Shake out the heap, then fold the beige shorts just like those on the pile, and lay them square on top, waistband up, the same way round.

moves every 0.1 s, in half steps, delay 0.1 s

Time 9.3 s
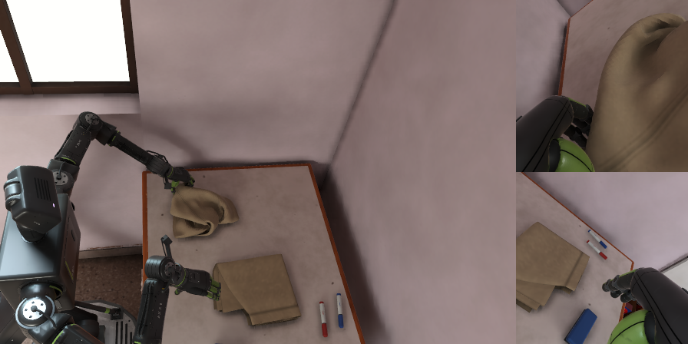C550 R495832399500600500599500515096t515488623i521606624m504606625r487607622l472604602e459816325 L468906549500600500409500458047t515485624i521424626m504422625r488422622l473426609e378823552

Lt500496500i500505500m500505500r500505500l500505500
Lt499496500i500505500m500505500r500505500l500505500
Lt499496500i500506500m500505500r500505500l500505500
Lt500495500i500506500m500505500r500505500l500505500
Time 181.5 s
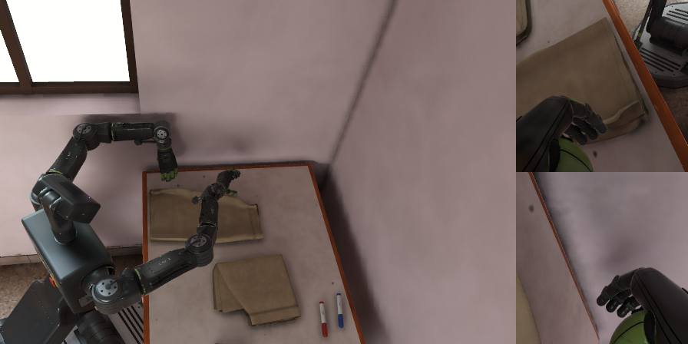C550 R526892551565570529484476596055t515512624i521582626m504582626r487582621l472584609e494845440 L445892562487594532466466588055t515488625i521419626m504418625r488418622l472416609e373842557

R522498477 L487498476
R544498459 L477500461
R554498452 L472500454
R551500455 L474502458
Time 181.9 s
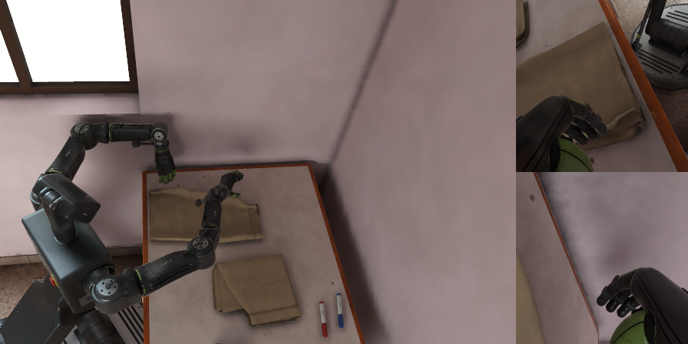C550 R531892547566570529484476596055t515512624i521582626m504582626r487582621l472584609e496845436 L442892558487594532466466587055t515488625i521419626m504418625r488418622l472416609e370843558

R544502462 L477506464
R539504468 L478508468
R533504471 L481508471e482500502
R528504477 L484508476e484498502
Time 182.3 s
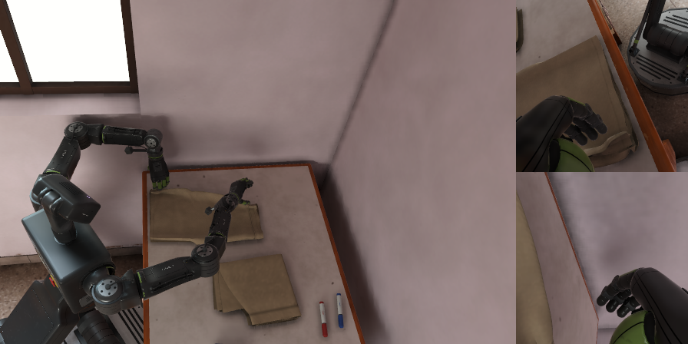C550 R541893539565570529484475596055t515512624i521582626m504582626r487582621l472584609e500845430 L437893550487594532466465587055t515488625i521419626m504418625r488418622l472416609e364844558

R518504484 L488510483
R513508490 L494512489
R508518494 L497520494501500499500
R501532499 L499530499
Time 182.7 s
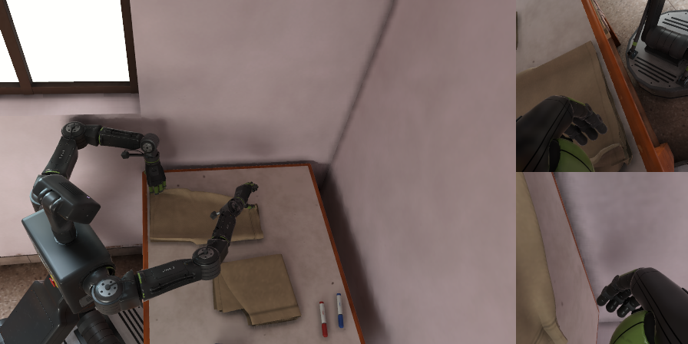C550 R546894535565570529484475596055t515512624i521582626m504582626r487582621l472584609e500845428 L435896546487594532466465587055t515488625i521419626m504418625r488418622l472416609e362844558

R499544501 L500538500
R499550501 L500540500
R497544503 L499536501
R499530504 L497526503
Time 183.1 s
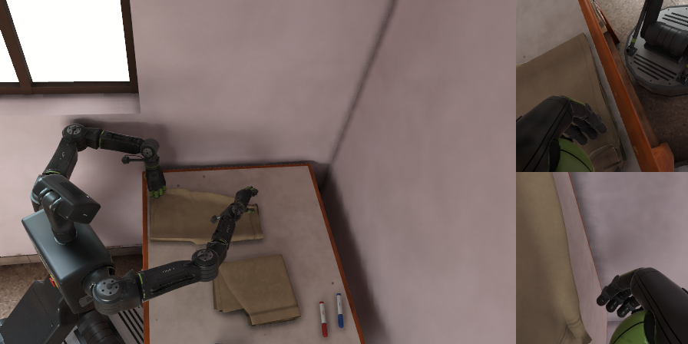C550 R547904536565570529484476596055t515512624i521582626m504582626r487582621l472584609e499852430 L435904546488594533466465587055t515488625i521419626m504418625r488418622l472416609e362848558

R497516506 L497512506
R496504510 L497504509
R495500514 L496500513
R495500517 L498498517
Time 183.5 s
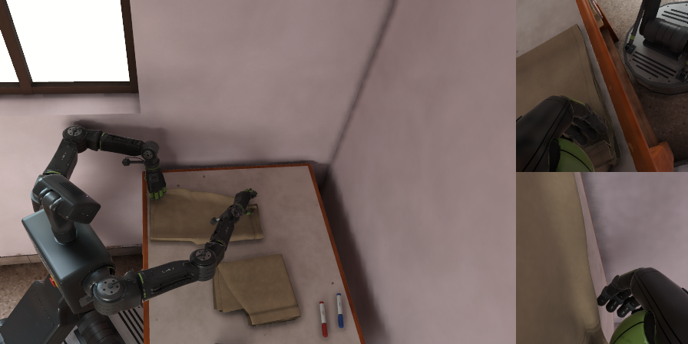C550 R546908538565570529484476596055t515512624i521582626m504582626r487582621l472584609e497856433 L434908548488594533466465587055t515488625i521419626m504418625r488418622l472416609e361849558

R495502520 L498498520
R493500521500500500500 L495500520
R493500519 L495500520
R495500517t502501500 L496498518
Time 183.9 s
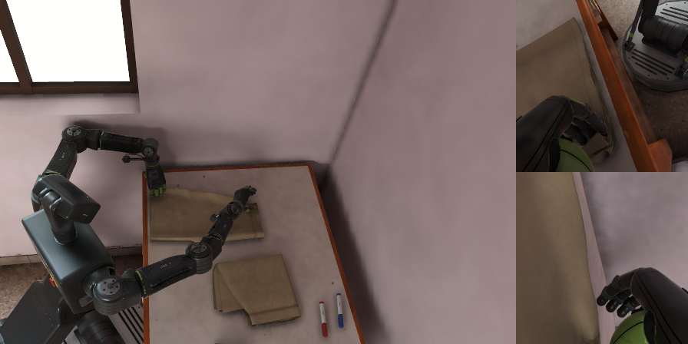C550 R546909543566570529484476596056t514511624i521582626m504582626r487582621l472584609e493855439 L434909553488594532466465587055t515488625i521419626m504418625r488418622l472416609e360850558

R497500509
L499498501500500500500
hold
hold
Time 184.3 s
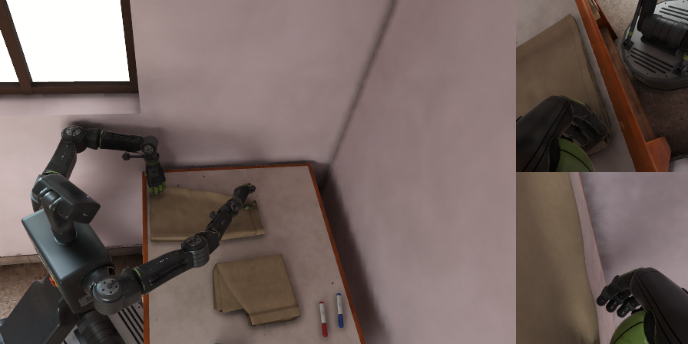C550 R545909546566570529484476596056t514511624i521582626m504582626r487582621l472584609e490855444 L433909555488594532466466587055t515488625i521419626m504418625r488418622l472416609e360850558

Rt503502501
hold
R497498497
Rt503502500e500514497
R500498497e500522494
Re500522494
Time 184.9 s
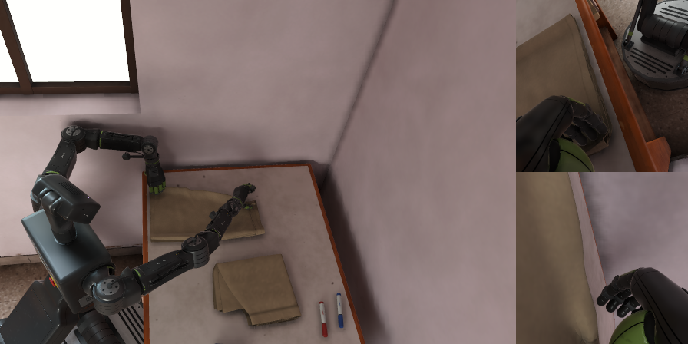C550 R545909546566570529484476596055t515512625i521582626m504582626r487582621l472584609e490856443 L433909555488594532466466587055t515488625i521419626m504418625r488418622l472416609e360850558

hold
Re497522494 L500496497
R500496497e496528493
Re494528494
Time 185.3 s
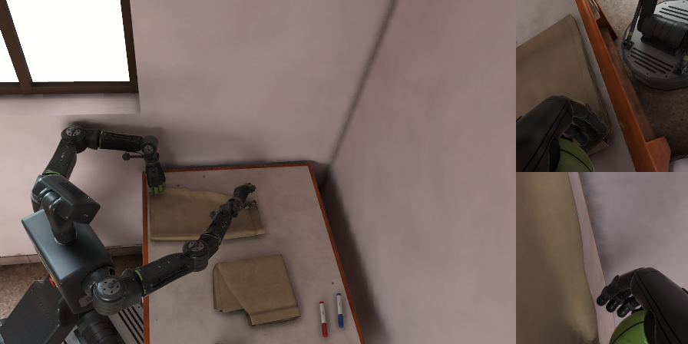C550 R545909546566570529484476596055t515512625i521582626m504582626r487582621l472584609e490860442 L433909555488594532466466587055t515488625i521419626m504418625r488418622l472416609e360850558

R499498499501500499500 L499498501
R496500507t501501500 L497498509
R493502513t501501500 L497498514
R493502516t501501499 L496498518
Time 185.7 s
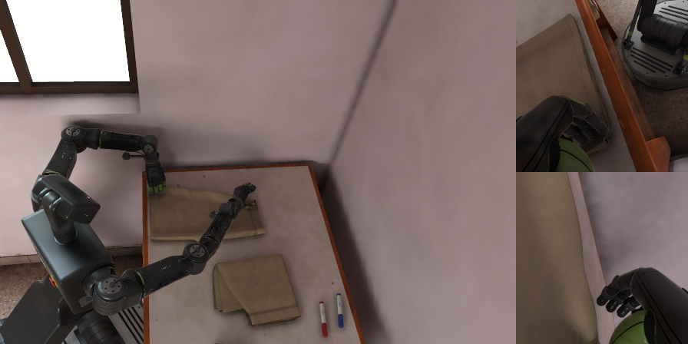C550 R545909547566570529484476596055t515512625i521582626m504582626r487582621l472584609e489863442 L433909556488594532466465587055t515488625i521419626m504418625r488418622l472416609e360850558

R493500516t502501499 L498500517
R495500514 L497500514
R496500510 L499498510500500500500
R496500504 L499498507
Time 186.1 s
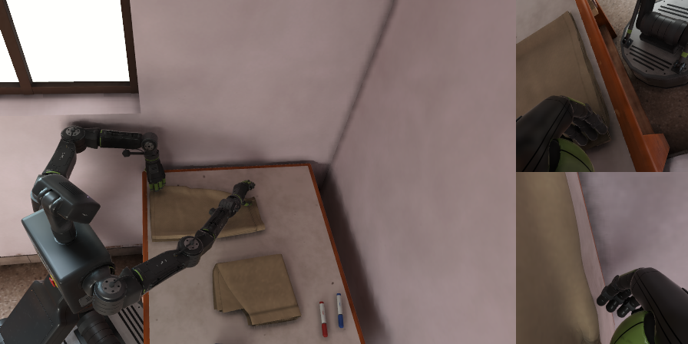C550 R544909551566570529484476596055t514512624i521582626m504582626r487582621l472584609e483863449 L432909560488594532466466587055t515488625i521419626m504418625r488418622l472416609e360850558

R496496502t503502501 L500496503
R496488496t504502501 L503490500e504492501
R493480490 L504480496
R490470482 L505470491
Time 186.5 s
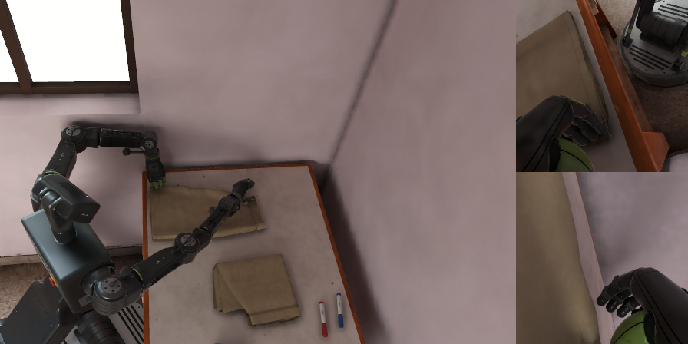C550 R544908552566570529484476596055t515512624i521582626m504582626r487582621l472584609e481863451 L432908562488594532465466587055t515488625i521419626m504418625r488418622l472416609e360849558

R485458475t500500501 L507462487
R485444472t498499500 L510452484
R484438468 L510446481
R482434464 L511442480
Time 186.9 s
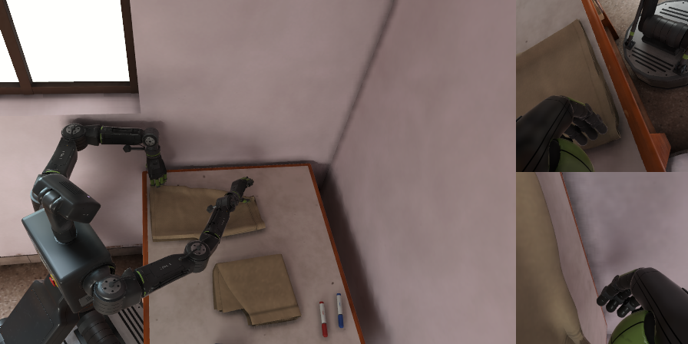C550 R541901548566570529484476596054t517513625i521582626m504582626r487582621l472584609e492859440 L434901560488594532465466587055t515488625i521419626m504418625r488418622l472416609e361846558

R485446469 L510452481
R491474483 L504474487
hold
hold
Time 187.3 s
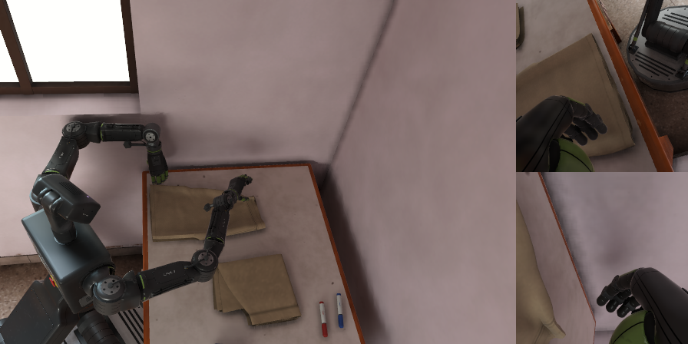C550 R539891542566570529484476596055t516512624i521582626m504582626r487582621l472584609e498855431 L436891557488594532465466587055t515488625i521419626m504418625r488418622l472416609e363843558

hold
R507502496497498500500t499511500i500489500m500489500r500489500l500489500e497500506 L504488493497494497500e500492500
R514506491497496500500t499512500i500488500m500487500r500488500l500487500e500494506 L507478487493488496500
R517510488496494502500t500512500i500488500m500487500r500488500l500488500e500494506 L507472484491486495500
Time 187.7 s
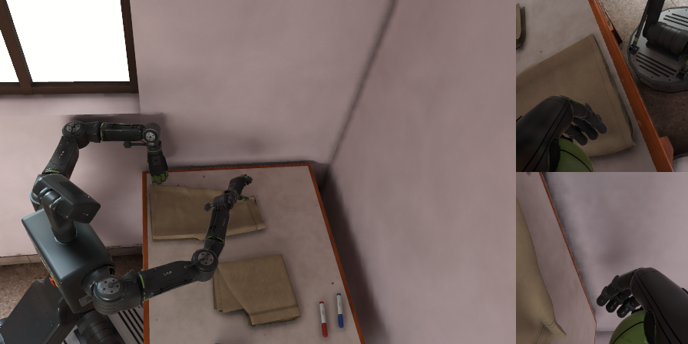C550 R539891542565570528483477596051t515514625i521579626m504580626r487580622l472582609e498855432 L436891556488594531464467587055t515488625i521419626m504418625r488418622l472416609e363843558

R518512490494494500500t500511500i500491500m500492500r500489500l500489500e497492506 L508472483491486495500
R515514493494492500500t500508500m500494500r500495500l500495500 L510470481491484495500
R514514491493492502500t500504500i500494500m500495500r500495500l500495500 L511468483490484493500
R513516490493494502500t500502499i500497499m500497499 L511466480490482493500
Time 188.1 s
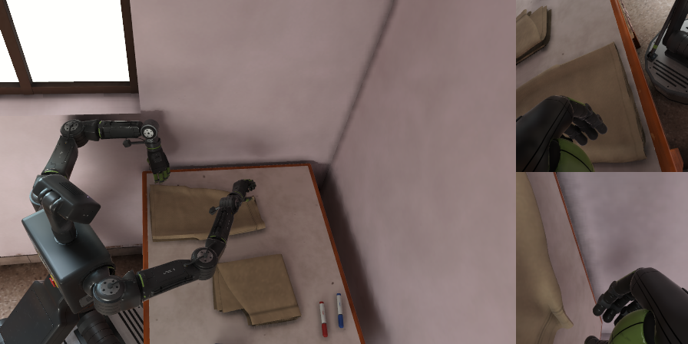C550 R543894541564571529479481596022t515529625i521565626m504566626r487565622l472567609e498853432 L438885553489597523453474584055t515488625i521419626m504418625r488418622l472416609e362841558

R510518493494494500500t501510497i500493498m500496498 L509466479490482493500
R503522494494494500500t500501500i500499500m500499500 L511466480489482492500
R498522496 L511466480489482492500
R498520496 L511466480490482493500
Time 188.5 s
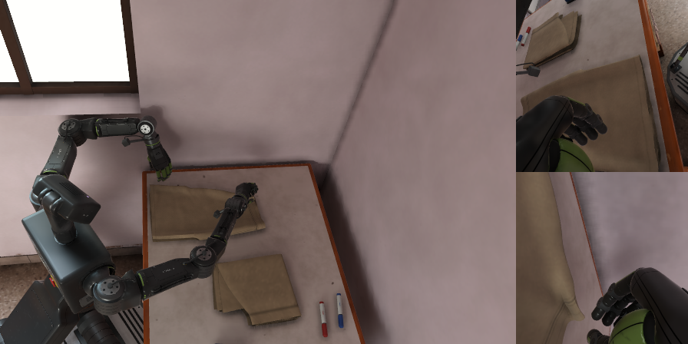C550 R545899540562573528474485595010t516536623i521559624m504561625r487563622l472565609e496854434 L441878549492599514440484579055t515488625i521419626m504418625r488418622l472416609e360840558

R498522496i500501500 L510468481490482493500
R498524496 L508470480490484493500
R497522497 L508472483493486493500
R497520497 L508474486493486493500e494492500
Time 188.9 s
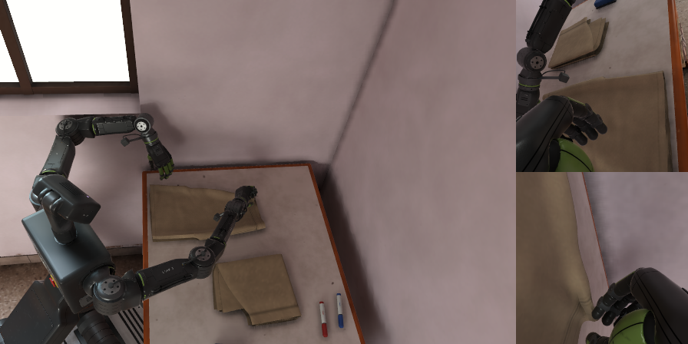C550 R546904540562573528474486595016t515532624i521562625m504562626r487563622l472565609e495858435 L443872544496600505430494571055t515488625i521419626m504418625r488418622l472416609e358840558

R498518496 L507476484493488496500e493488499
R498510496 L504486490496494496500e500496500
L500494494499498499500
R499494499500500500500
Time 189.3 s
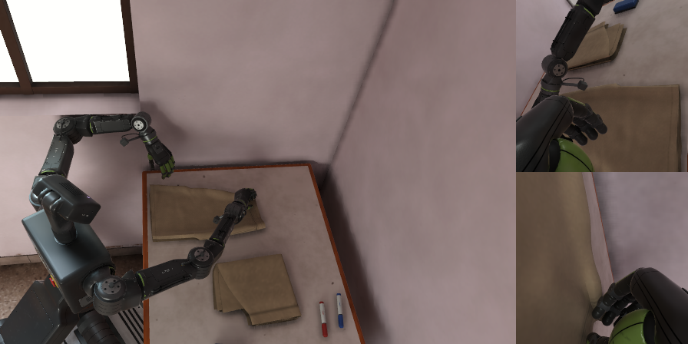C550 R546909540562573528474486595016t515531624i521562625m504562626r487563622l472565609e494860436 L445868542500600500424500565055t515488625i521419626m504418625r488418622l472416609e356838558

hold
hold
hold
R497496494
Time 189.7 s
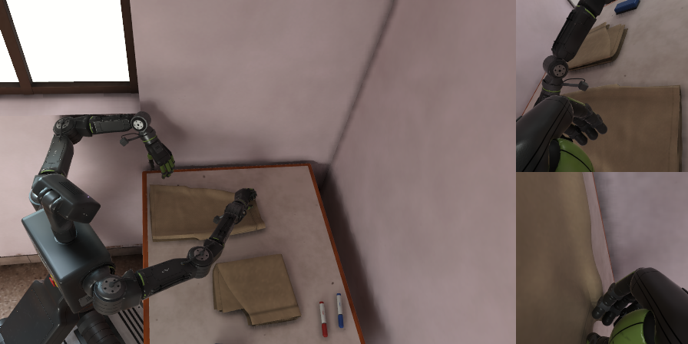C550 R546909540562574528474486595016t515531624i521562625m504562626r487563622l472565609e494860437 L445867542500600500424500565055t515488625i521419626m504418625r488418622l472416609e356838558

L501498496
hold
L501498496
hold
